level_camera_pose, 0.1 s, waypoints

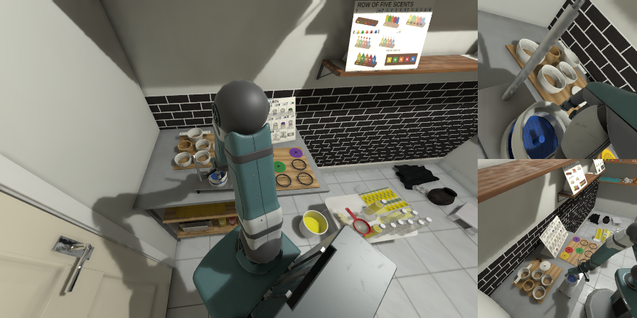R -114 682 504, 0 100 1, -38 -1 92, 67, tips 15 -8 124, 15 103 125, 6 45 63. Base. Head -39 49. Camera 1598, 0 75 66, 100 0 0
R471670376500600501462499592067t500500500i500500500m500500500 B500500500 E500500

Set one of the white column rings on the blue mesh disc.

R471672376500600502462499592052t500517502i500486504 B501500500 E502501
